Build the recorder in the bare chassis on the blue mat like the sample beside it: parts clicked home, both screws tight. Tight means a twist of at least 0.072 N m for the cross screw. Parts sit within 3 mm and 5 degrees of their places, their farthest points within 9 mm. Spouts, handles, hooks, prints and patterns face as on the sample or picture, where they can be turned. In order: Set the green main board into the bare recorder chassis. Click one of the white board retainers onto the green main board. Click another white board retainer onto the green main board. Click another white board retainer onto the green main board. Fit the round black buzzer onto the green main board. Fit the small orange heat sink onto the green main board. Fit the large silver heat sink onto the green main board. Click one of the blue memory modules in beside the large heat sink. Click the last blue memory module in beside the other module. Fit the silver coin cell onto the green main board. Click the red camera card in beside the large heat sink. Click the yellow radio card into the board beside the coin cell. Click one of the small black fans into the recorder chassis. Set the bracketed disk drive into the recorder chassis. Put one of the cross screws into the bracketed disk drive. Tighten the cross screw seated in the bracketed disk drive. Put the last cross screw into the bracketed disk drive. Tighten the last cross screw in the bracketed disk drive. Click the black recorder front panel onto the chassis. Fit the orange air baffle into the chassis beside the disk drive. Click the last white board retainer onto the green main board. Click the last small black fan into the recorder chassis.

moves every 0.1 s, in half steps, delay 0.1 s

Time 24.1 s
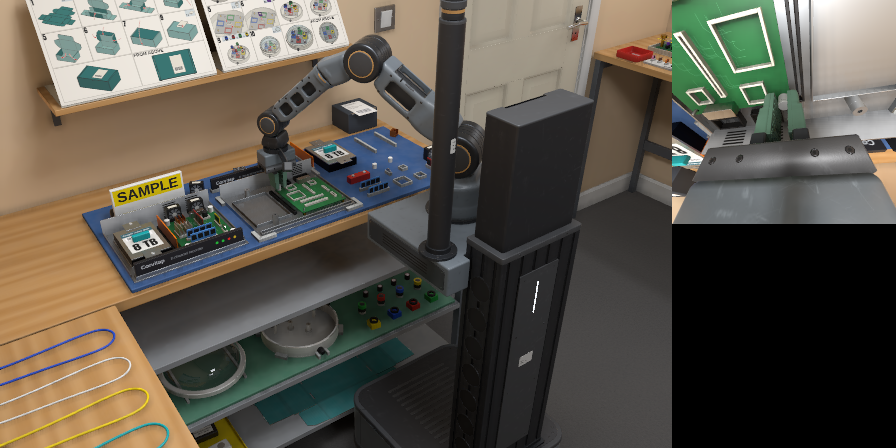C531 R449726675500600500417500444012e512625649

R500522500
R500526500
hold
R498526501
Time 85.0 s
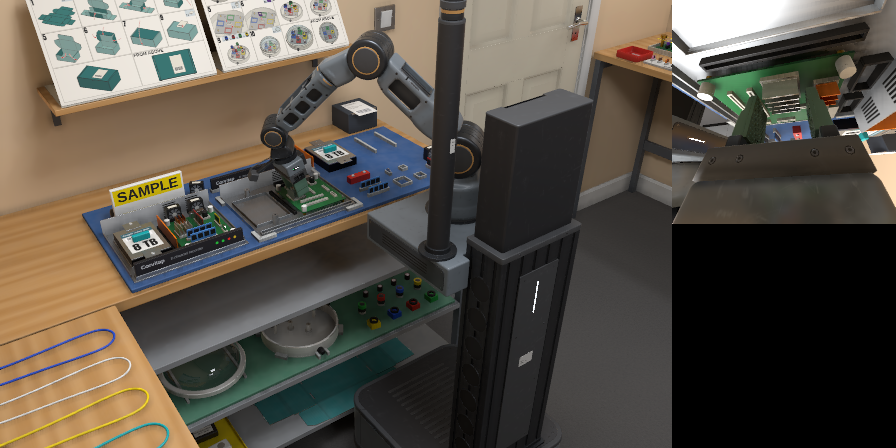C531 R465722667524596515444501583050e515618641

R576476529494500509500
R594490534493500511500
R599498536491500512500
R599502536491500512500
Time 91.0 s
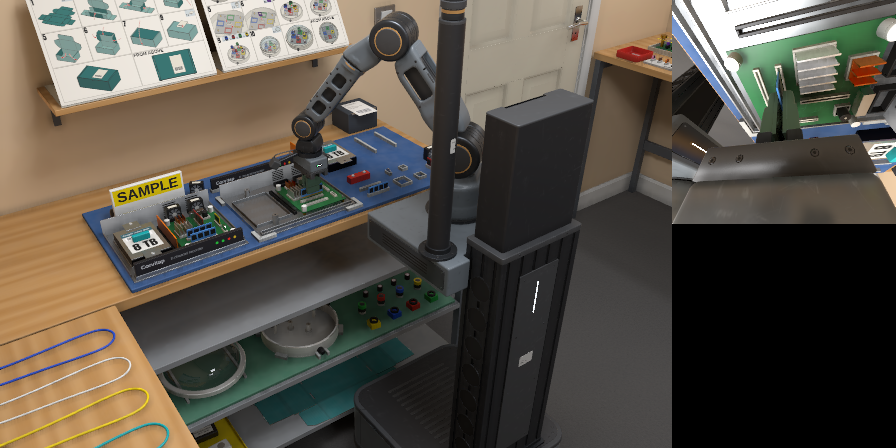C531 R474723661501600500444501583003e527610641

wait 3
R500502500
R500506500
R500508500
R500506500
R500506500
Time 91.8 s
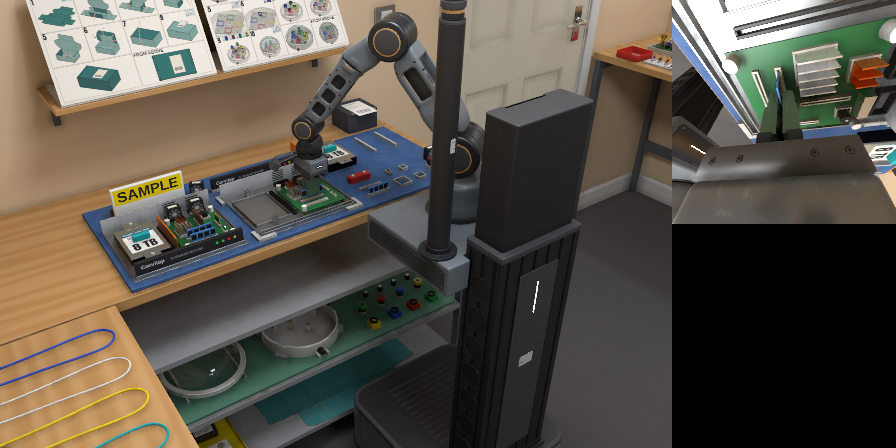C531 R474724661501600500444501583003e526610642

R500508500
hold
hold
hold
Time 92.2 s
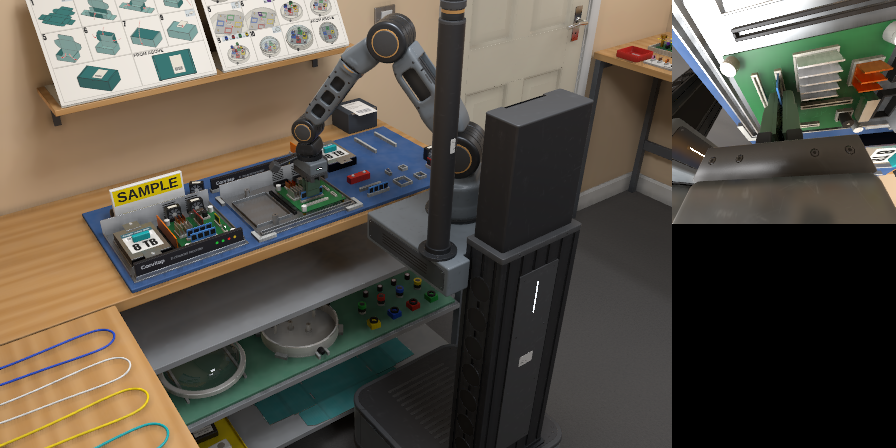C531 R474725661501600500444501583003e525611642

R500504500
R500510500
R500514500
R500520500
R500524500
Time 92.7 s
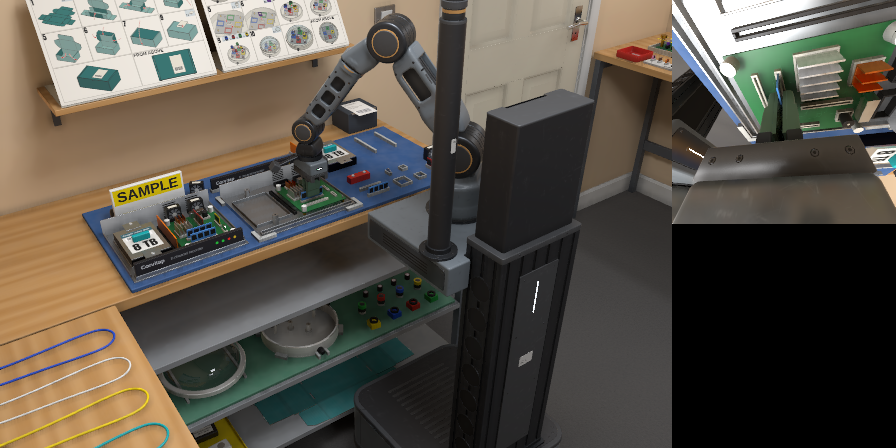C531 R474725661501600500444500583003e525611642

R500530500
hold
hold
R500518500
R500508500
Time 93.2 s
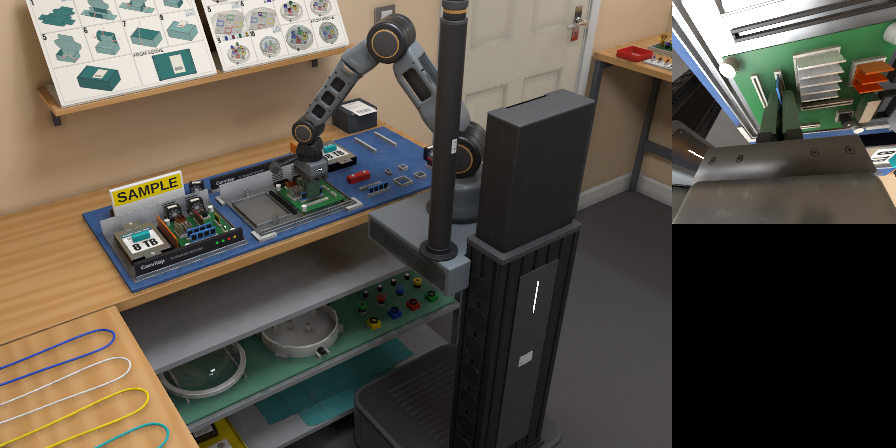C531 R474726661501600500444500583003e525611642

R500502500
R500498500
hold
R500496500
hold
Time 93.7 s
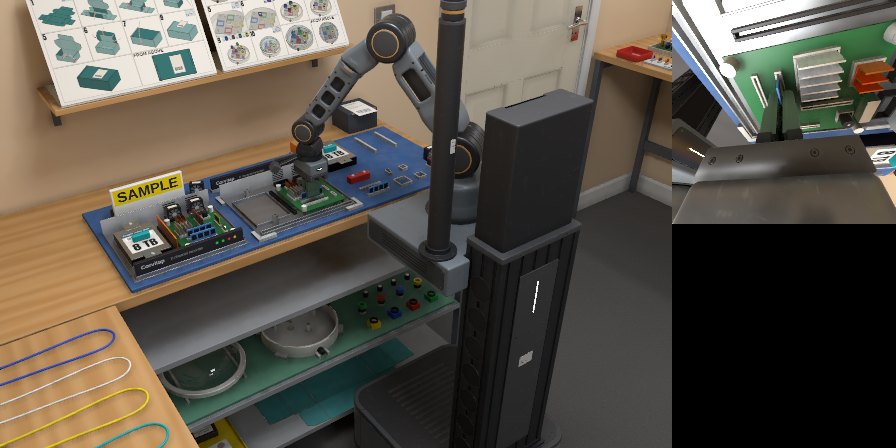C531 R474725661501600500444501583003e525611642

hold
R500500500
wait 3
R500500500500500500510
R500500500500500500509
hold
hold
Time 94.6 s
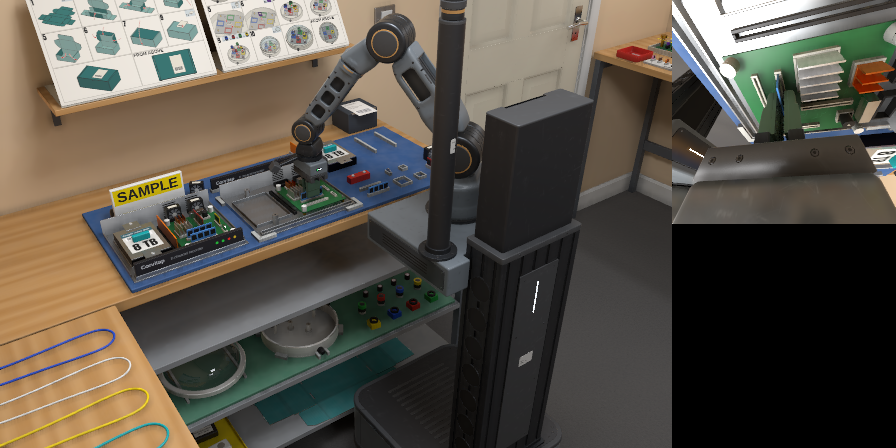C531 R474726661501600500444501583012e525611642

hold
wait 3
R503482501
R508464502500500500512
R535460511
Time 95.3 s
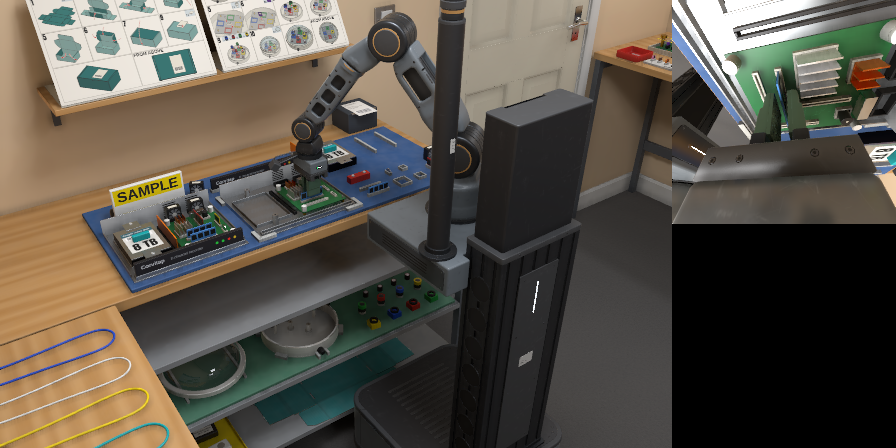C531 R475722661501600500444501583012e528609641

R565470521
R585484528
R593498530
R596504530
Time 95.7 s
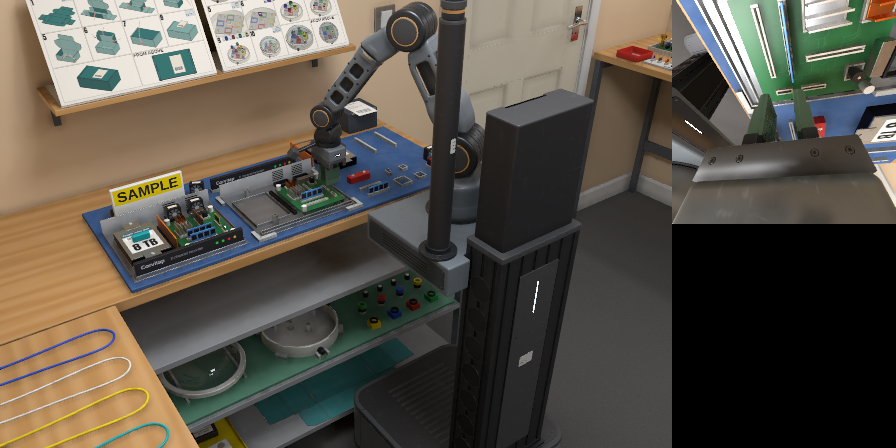C531 R491718667500600500444501583024e540603641

R596506530
R598506529
R596504530
R588504528
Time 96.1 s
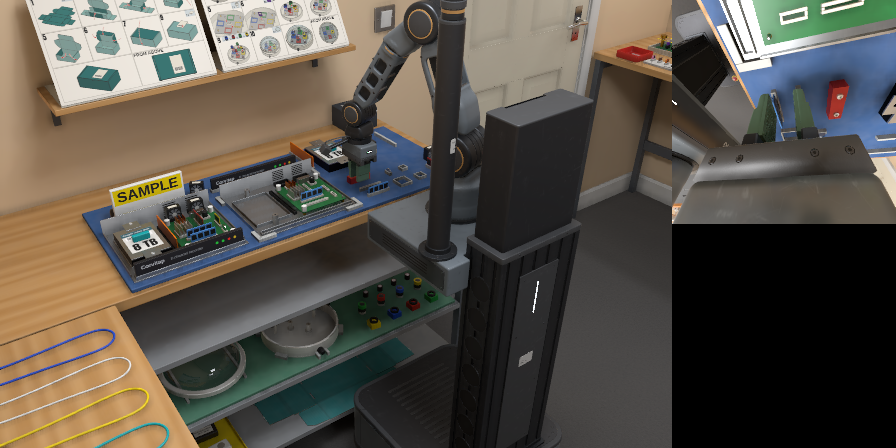C531 R512718674500600499444501583024e550600641

R576504524
R554504519
R533502512
R515502505
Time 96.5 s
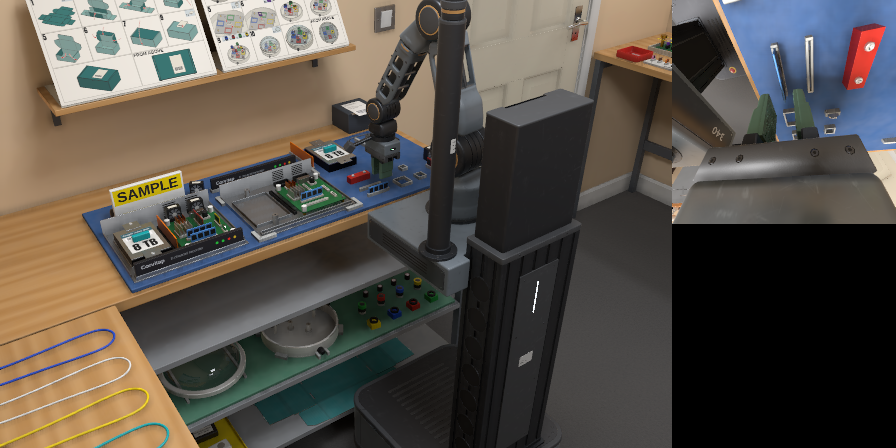C531 R524719678500600499444501583024e555599641

R505500501
hold
hold
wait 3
R486510492500500500494
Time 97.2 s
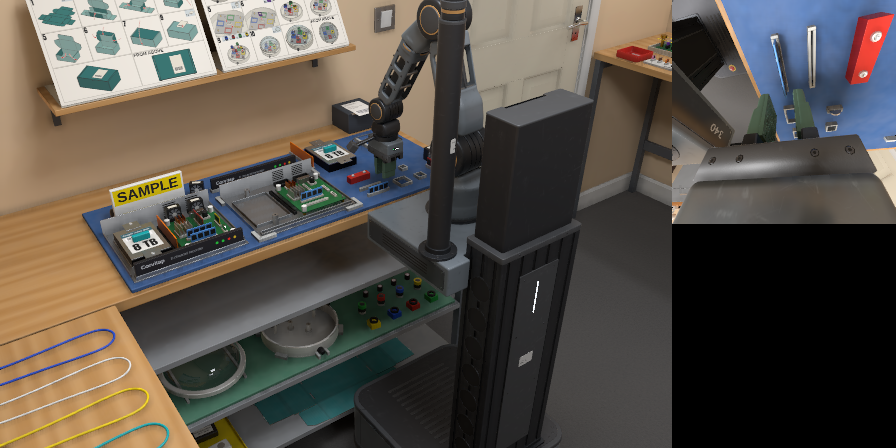C531 R525719678501600500444501583024e555599641

R476522484
R477530486
R485534491
R492534495
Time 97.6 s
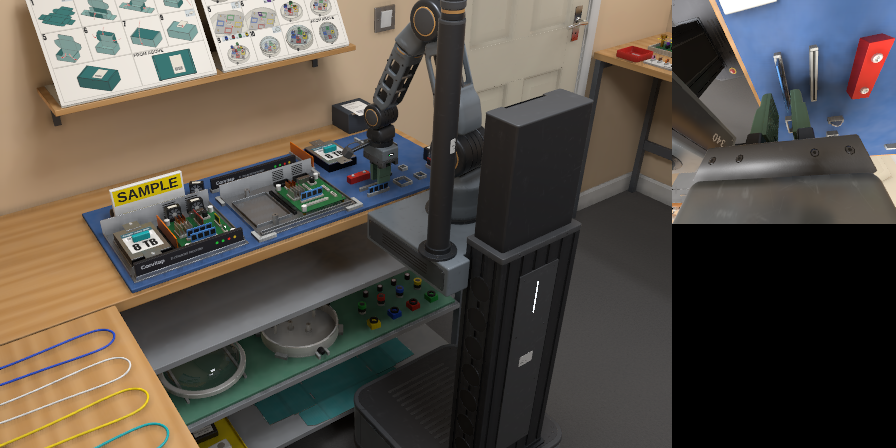C531 R521724675501600500444501583018e549601645

R496528498
R500514500
hold
hold
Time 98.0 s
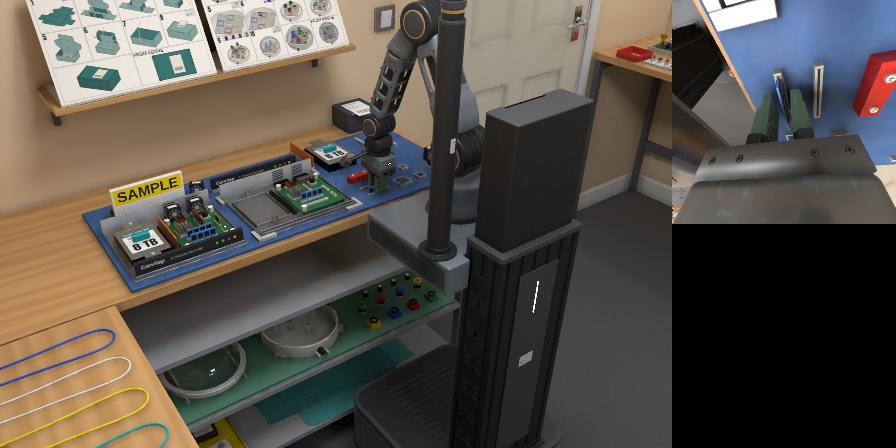C531 R520729675501600500444501583018e546603648

R500500500500500500482
hold
hold
hold
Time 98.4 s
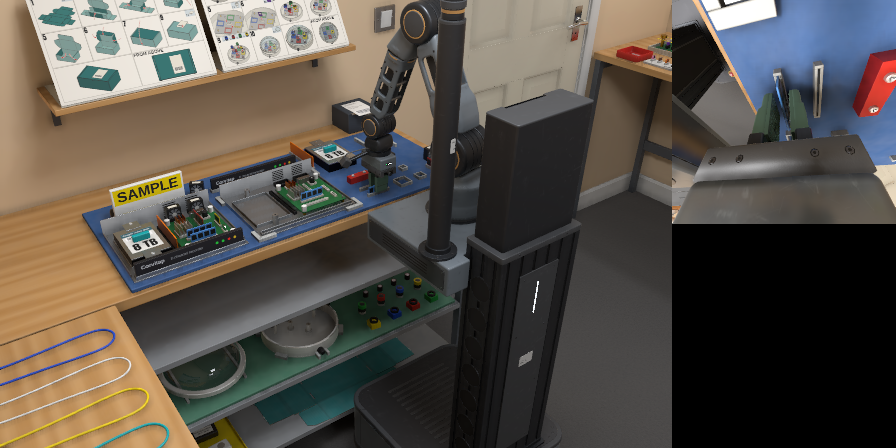C531 R520729675501600500444501583007e546603648

hold
hold
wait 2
R499484498
R492468495
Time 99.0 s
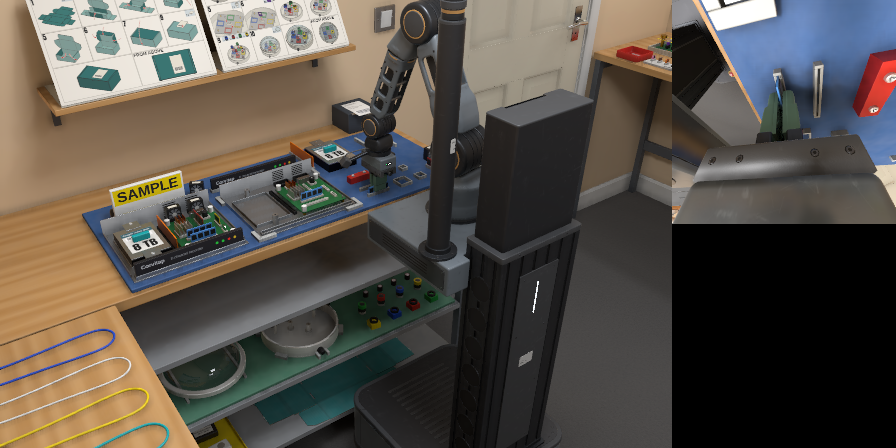C531 R520729675501600499444501583003e547602647

R466460486
R437462473
R418472466
R412482463
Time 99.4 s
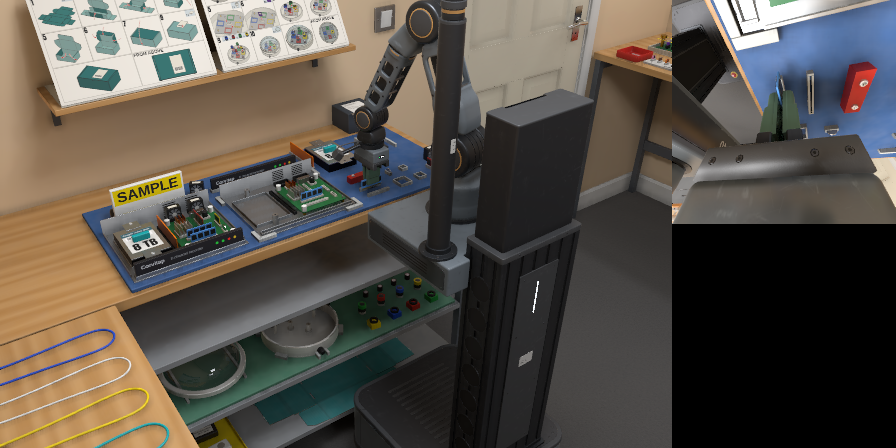C531 R511721671501600500444501583003e548600641

R408488460
R408490460
R410490461
R414492463
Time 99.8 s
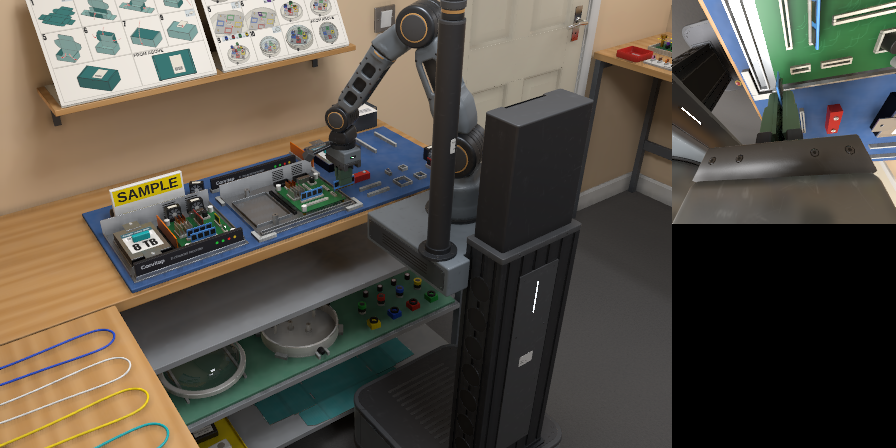C531 R491718662501600500444501583003e539603639

R428506471
R447520479
R472526489
R491524496
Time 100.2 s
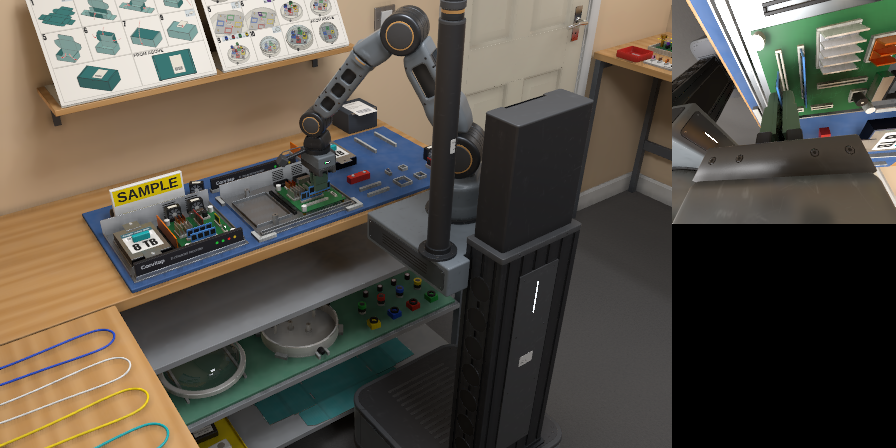C531 R478720656501600500444501583003e530607638

R500514500
hold
hold
hold
hold
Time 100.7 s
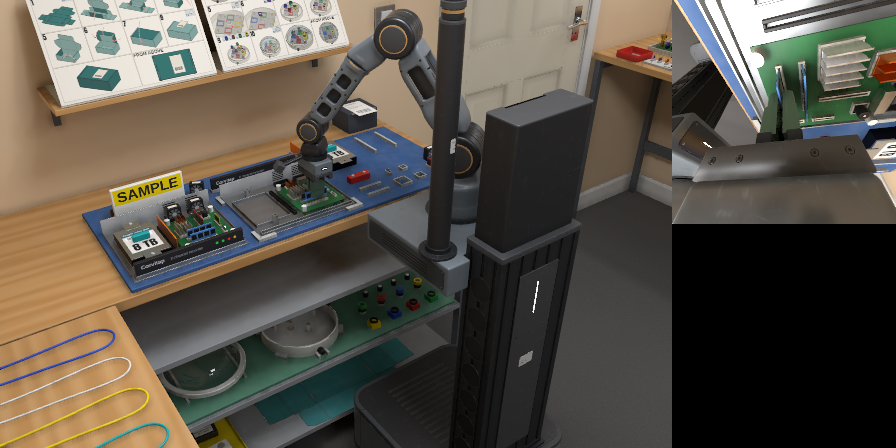C531 R477722656501600500444501583003e529608639

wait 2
R500504500
R498506501
R499508503
R501506502
R502506499
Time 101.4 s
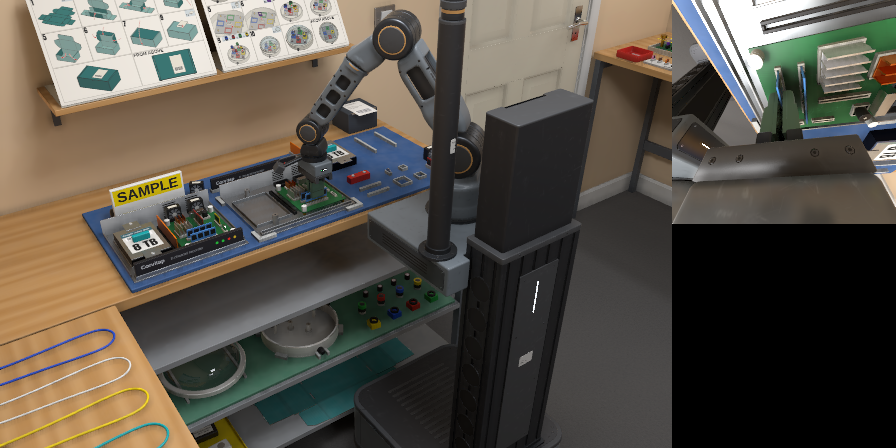C531 R477724656501600500444501583003e528608639

R500508500
R500506500
hold
hold
